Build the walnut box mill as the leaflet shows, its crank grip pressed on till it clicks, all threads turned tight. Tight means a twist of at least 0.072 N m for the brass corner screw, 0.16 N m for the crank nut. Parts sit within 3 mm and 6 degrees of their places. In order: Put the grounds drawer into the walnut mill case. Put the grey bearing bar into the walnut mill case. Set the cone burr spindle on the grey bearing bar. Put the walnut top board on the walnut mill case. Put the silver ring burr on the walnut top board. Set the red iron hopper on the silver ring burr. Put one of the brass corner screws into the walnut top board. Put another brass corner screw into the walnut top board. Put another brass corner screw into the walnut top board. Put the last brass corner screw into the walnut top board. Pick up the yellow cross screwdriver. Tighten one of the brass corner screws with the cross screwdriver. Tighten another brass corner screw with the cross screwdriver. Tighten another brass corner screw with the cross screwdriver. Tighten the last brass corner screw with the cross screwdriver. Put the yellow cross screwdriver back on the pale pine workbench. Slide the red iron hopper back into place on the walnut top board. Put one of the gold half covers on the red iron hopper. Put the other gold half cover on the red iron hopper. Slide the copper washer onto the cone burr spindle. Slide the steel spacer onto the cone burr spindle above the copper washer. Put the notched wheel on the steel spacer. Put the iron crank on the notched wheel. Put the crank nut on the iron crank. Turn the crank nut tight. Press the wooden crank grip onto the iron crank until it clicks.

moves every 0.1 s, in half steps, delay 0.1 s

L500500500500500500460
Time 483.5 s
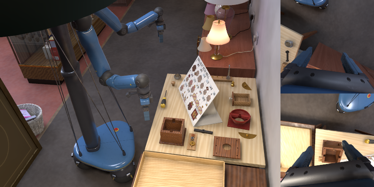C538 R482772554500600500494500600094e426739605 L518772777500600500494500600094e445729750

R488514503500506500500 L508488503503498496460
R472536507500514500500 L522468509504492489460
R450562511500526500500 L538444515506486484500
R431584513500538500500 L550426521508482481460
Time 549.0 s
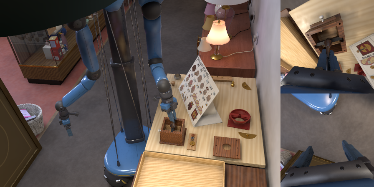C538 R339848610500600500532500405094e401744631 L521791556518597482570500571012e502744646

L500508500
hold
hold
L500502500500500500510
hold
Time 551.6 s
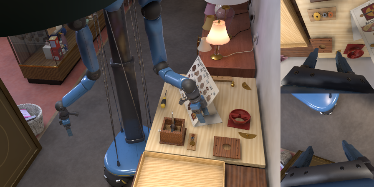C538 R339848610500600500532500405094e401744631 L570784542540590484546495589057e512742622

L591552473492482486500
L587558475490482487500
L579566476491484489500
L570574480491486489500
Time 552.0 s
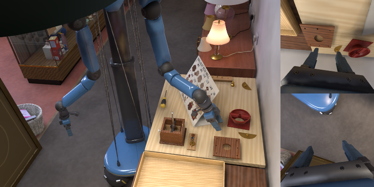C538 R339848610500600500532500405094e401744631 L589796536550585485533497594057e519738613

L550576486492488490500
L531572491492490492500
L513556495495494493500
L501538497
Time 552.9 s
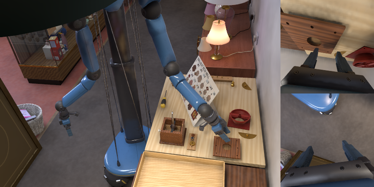C538 R339848610500600500532500405094e401744631 L597812534557581485526500597057e525734605

hold
L500502500
hold
L500502500
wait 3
L500518500
L500536500
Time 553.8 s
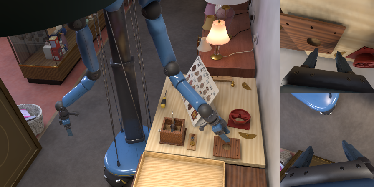C538 R339848610500600500532500405094e401744631 L597813534557581485526500597057e526733604

L500536500
L500528500
hold
L500504500
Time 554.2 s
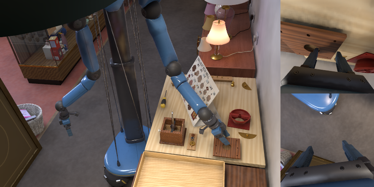C538 R339848610500600500532500405094e401744631 L598820534557581485526500597057e528730600

hold
L500500500500500500460
L500502500500500500460
L500502500500500500460
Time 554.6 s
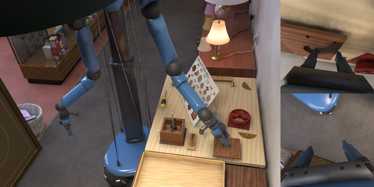C538 R339848610500600500532500405094e401744631 L597820534557581485526500597057e528730600

hold
hold
L498502501500500500490
L500502500500500500490
L500502500500500500490
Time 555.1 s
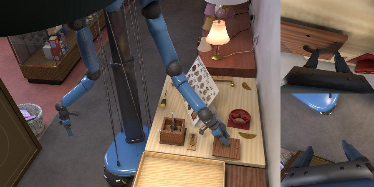C538 R339848610500600500532500405094e401744631 L597820533557581485525500597049e528730600

hold
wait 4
L500488500
L498474501
L494456502
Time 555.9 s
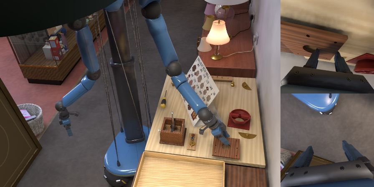C538 R339848610500600500532500405094e401744631 L597818533557581485525500597049e527732602

L489440505
L475426513
L463416520
L450416525500498500500
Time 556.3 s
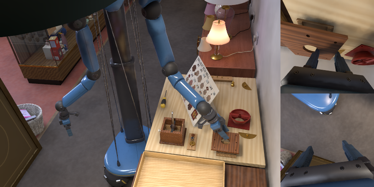C538 R339848610500600500532500405094e401744631 L593804535557581485526500597049e519738613

L442422528
L435428531
L431434533
L426440535
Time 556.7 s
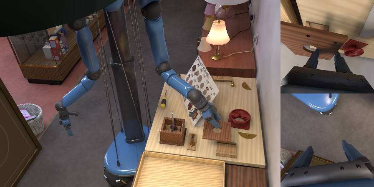C538 R339848610500600500532500405094e401744631 L580787542557581485525500597049e511742624

L424444536499498498500
L421450539
L419454540500496500500
L417458541
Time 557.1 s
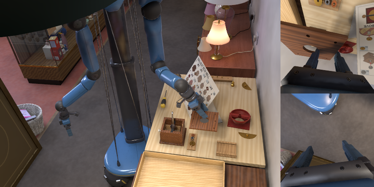C538 R339848610500600500532500405094e401744631 L562774551557581485524500597049e505744635

L415462540
L413468541
L411474541
L410482544
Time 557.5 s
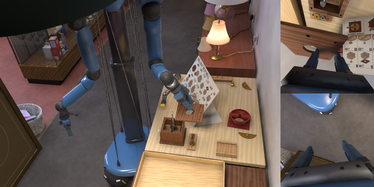C538 R339848610500600500532500405094e401744631 L543766560557581486523500597049e503744645

L414496542
L430528534
L451562523
L474588511501498502500
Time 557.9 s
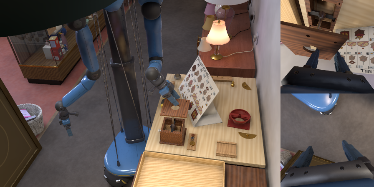C538 R339848610500600500532500405094e401744631 L526768568558581486523500597049e505743653

L491600504
L498594501
L500578500
L500556500
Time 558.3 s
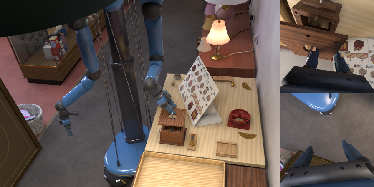C538 R339848610500600500532500405094e401744631 L524788569557581487522500597049e506743655

L498536501
L498516501
hold
hold
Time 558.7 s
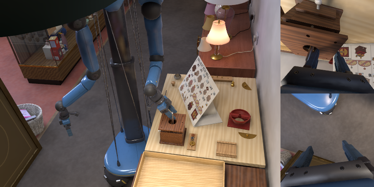C538 R339848610500600500532500405094e401744631 L524795569557581487523500597049e506743655

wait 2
L500502500499500498500
L502504499
L502506499
L500510500
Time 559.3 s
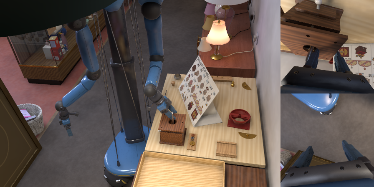C538 R339848610500600500532500405094e401744631 L524795569558581487523500597049e506743655

L500512500
L500512500
L500512500498500501500
L500512500
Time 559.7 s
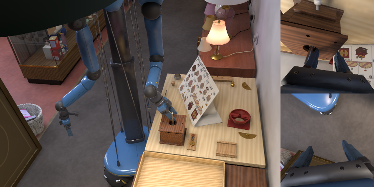C538 R339848610500600500532500405094e401744631 L524798569558581486523500597049e505743655

L500512500
L500512500
L500510500
L500508500
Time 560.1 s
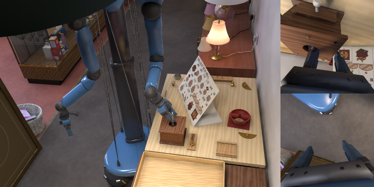C538 R339848610500600500532500405094e401744631 L525800569557581486523501597049e505743655

hold
hold
L500500500
hold
hold
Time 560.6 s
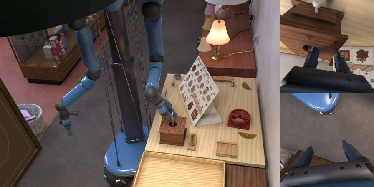C538 R339848610500600500532500405094e401744631 L525801569557581486523501597049e505743655

hold
L500502500500500500510
L500502500500500500508
hold
hold
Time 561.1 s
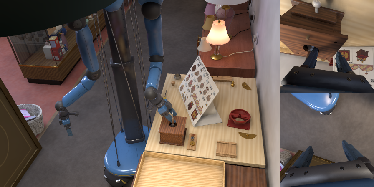C538 R339848610500600500532500405094e401744631 L525801569557581486523501597057e505743655

L500498500500500500505
L500486500
L500472500
L499454503
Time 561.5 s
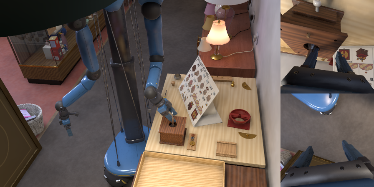C538 R339848610500600500532500405094e401744631 L524797569557581486523501597057e505743655

L497438508
L495420519
L493412535
L488418555
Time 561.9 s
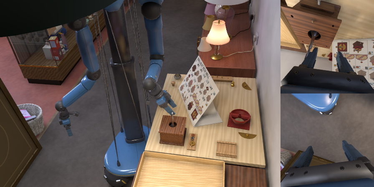C538 R339848610500600500532500405094e401744631 L523781573557581486523501597062e507742659

L486430564
L487452557
L491474541
L496492521
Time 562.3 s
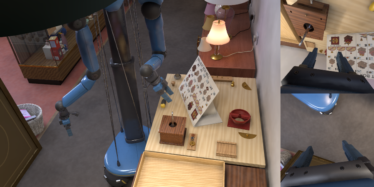C538 R339848610500600500532500405094e401744631 L520769585557581486523501597062e512740667

hold
hold
hold
L500500500 B500500501
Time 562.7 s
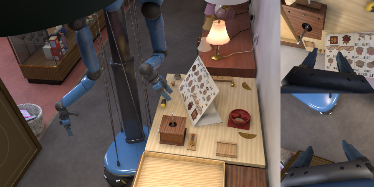C538 R339848610500600500532500405094e401744631 L520769585557581486523501597062e512740667

B500503509
B499507524
B499511540
B499514552
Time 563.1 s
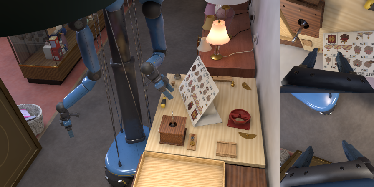C538 R344848603500600500539500408094e406744629 L527769591558581490516500599062e513740672

B498517561
B497519566
B497519568
B498518567
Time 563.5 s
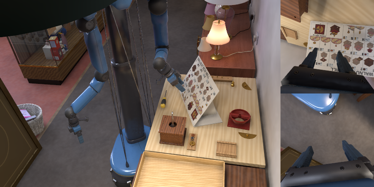C538 R365848586500600500556500417094e419744623 L547769610559581502496500600062e517740687

B498516561
B498514551
B499511538
B500506524
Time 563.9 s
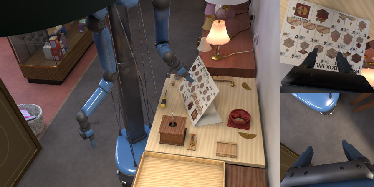C538 R383848576500600500569500427094e431744621 L559769629558581511480501598062e517740700

hold
hold
hold
hold
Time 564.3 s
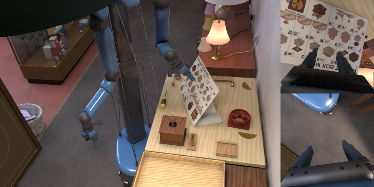C538 R385848575500600500570500428094e432744620 L559769630558581512479501598062e516740700

hold
hold
L507490474494500500500
L511476444486500499500
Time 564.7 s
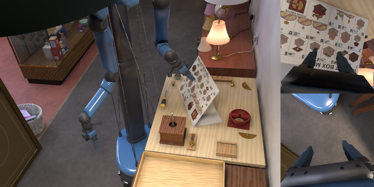C538 R385848575500600500570500428094e432744620 L560768628558581511479502598062e517740699

L520462421484498499500
L534454414484496499500
L558454425488494501500
L579460446494494502500
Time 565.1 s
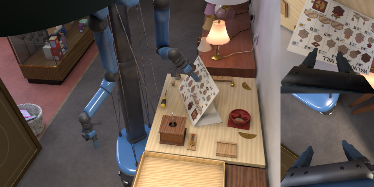C538 R385848575500600500570500428094e432744620 L568758611557582503476513596062e518744680

L595468479500494502500
L602478507506492504500
L601488533512492507500
L598498551514494509500
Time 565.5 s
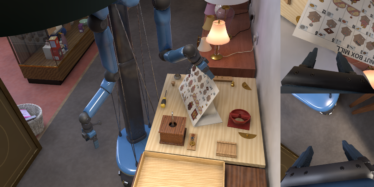C538 R385848575500600500570500428094e432744620 L589753611554584510470508595062e524744666

L589506564516494511500
L581510574516494511500
L572514584515494513500
L564518591513496515500
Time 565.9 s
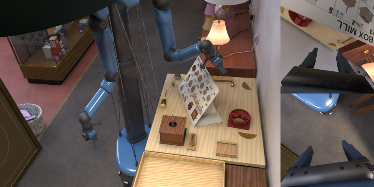C538 R385848575500600500570500428094e432744620 L608754626545587521465495594062e531743662

L551522599513496515500
L543524602513494517500
L533526606511494519500
L525528607509496518500
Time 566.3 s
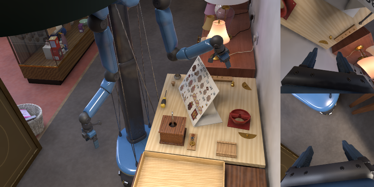C538 R385848575500600500570500428094e432744620 L618759648533590530463483591062e536742664

L515530607507496518500
L507532608507496520500
L497534608505496522500
L487536607503496522500
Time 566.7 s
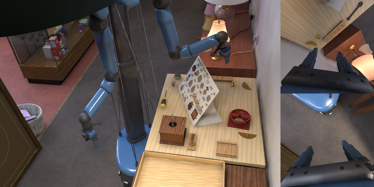C538 R385848575500600500570500428094e432744620 L620766672518592534464473590062e538742668

L477536605501496522500
L469538601499498522500
L461540598497498522500
L453540594495496522500
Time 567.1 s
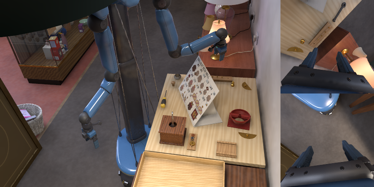C538 R385848575500600500570500428094e432744620 L614774694501594533468469589062e537742673

L444542587493496522500
L436544581491496522500
L428544573489496519500
L423544564487496519500
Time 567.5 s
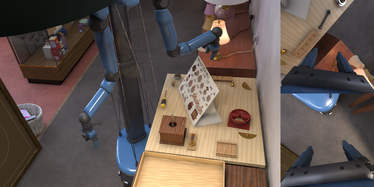C538 R385848575500600500570500428094e432744620 L600783712485595526470471591062e534743676

L415546554485496519500
L410548546483496519500
L404550531481496517500
L403550519479496517500
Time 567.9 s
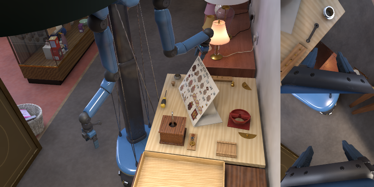C538 R385848575500600500570500428094e432744620 L581794723471595512470479593062e528744677

L400548505479496517500
L400546489479496515500
L401546473479496513500
L406544461479496513500
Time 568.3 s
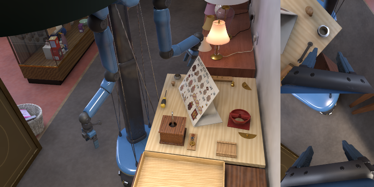C538 R385848575500600500570500428094e432744620 L559804721460592495469492595062e520744673

L416538454481498513500
L430532453485500511500
L454526466492500508500
L477520481496500506500
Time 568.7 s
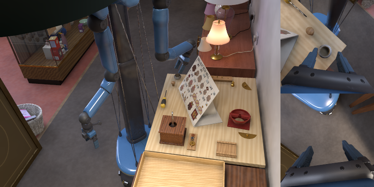C538 R385848575500600500570500428094e432744620 L543811711454587485469500595062e514744667

L492512492
hold
hold
L500500500
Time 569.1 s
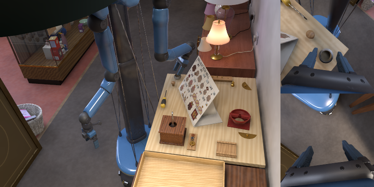C538 R385848575500600500570500428094e432744620 L542812710452586484469500595062e513744667

hold
hold
L498518500
L498534500
L500534500
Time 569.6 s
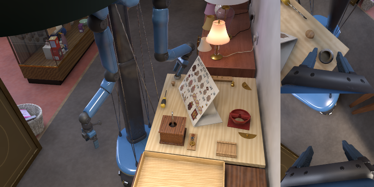C538 R385848575500600500570500428094e432744620 L542816710452586484469500595062e514744667

L500526500
L500516500
hold
hold
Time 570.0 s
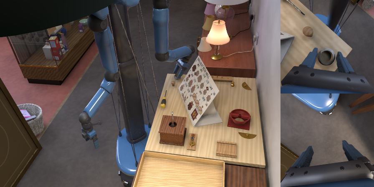C538 R385848575500600500570500428094e432744620 L542820710452586484469500595062e515744668

L500500500500500498460
L500500500500500498460
L500502500500498500460
hold
